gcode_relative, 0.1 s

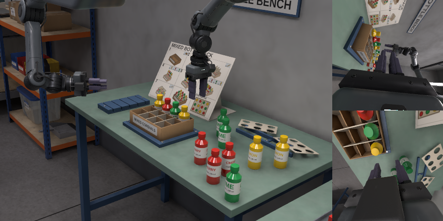R 434 -89 174, 0 0 -100, 100 0 0, 44. L 200 236 170, 82 -58 0, 0 0 100, 14. Base. Camera -601 -1205 704, 58 73 -37, 79 -61 3

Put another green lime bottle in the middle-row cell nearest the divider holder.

T1 G91 G1 X15.8 Y-15.4 Z-2.3
